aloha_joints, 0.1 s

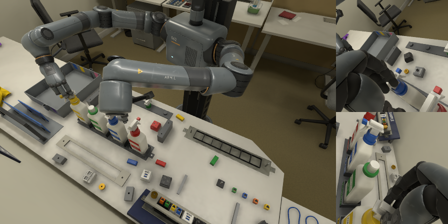R joints 87 64 -69 68 125 -75 -50, 670 -235 251, 0 0 -100, 30 95 0, 14, tips 17 31 124, 25 62 125, 6 62 125, -13 40 67. L joints 99 54 -72 70 137 -86 -62, 609 100 315, 1 -2 -100, 24 97 -2, 36, tips 17 -21 124, 26 -73 125, 6 -73 124, -13 -40 66. Torso joints 577. Base. Camera 755 463 794, -45 -41 -79, -67 74 0
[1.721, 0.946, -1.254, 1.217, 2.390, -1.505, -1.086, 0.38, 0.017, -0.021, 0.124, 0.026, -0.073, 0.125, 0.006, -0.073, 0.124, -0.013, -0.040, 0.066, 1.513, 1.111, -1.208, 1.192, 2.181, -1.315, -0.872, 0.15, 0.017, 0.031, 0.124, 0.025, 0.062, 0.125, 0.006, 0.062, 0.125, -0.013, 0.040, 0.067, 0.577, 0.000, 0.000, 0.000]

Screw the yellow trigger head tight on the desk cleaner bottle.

[1.722, 0.946, -1.254, 1.218, 2.390, -1.505, -1.085, 0.38, 0.017, -0.020, 0.124, 0.026, -0.073, 0.125, 0.006, -0.073, 0.124, -0.013, -0.040, 0.066, 1.510, 1.155, -1.226, 1.270, 2.153, -1.242, -0.762, 0.00, 0.017, 0.033, 0.123, 0.024, 0.059, 0.125, 0.006, 0.058, 0.125, -0.013, 0.040, 0.066, 0.577, 0.000, 0.000, 0.000]
